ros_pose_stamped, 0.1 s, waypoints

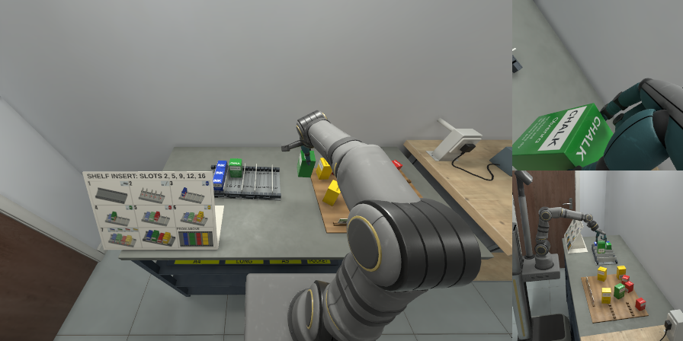R 509 -28 254, -3 -26 -97, 100 -10 -1, 36, tips 12 6 105, 12 70 105, 5 38 53. Base. Head 0 46. Camera 20 159 682, 70 0 -72, 0 -100 0
pose: {position: {x: 0.5094, y: -0.0279, z: 0.2541}, orientation: {x: 0.734, y: 0.667, z: -0.099, w: 0.086}}
gripper: {position: 0.0357}
thumb: {thumb_x: 0.0120, thumb_y: 0.0058, thumb_z: 0.1046}
index: {index_x: 0.0124, index_y: 0.0703, index_z: 0.1051}
middle: {middle_x: 0.0054, middle_y: 0.0380, middle_z: 0.0529}
base: {forward: 0.0000, left: 0.0000, turn_left: 0.000}
head: {pan: 0.000, tilt: 0.801}

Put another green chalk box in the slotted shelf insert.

pose: {position: {x: 0.5286, y: 0.0501, z: 0.2523}, orientation: {x: 0.572, y: 0.810, z: -0.075, w: 0.102}}
gripper: {position: 0.0216}
thumb: {thumb_x: 0.0116, thumb_y: 0.0237, thumb_z: 0.1027}
index: {index_x: 0.0135, index_y: 0.0539, index_z: 0.1033}
middle: {middle_x: 0.0054, middle_y: 0.0380, middle_z: 0.0528}
head: {pan: -0.013, tilt: 0.796}
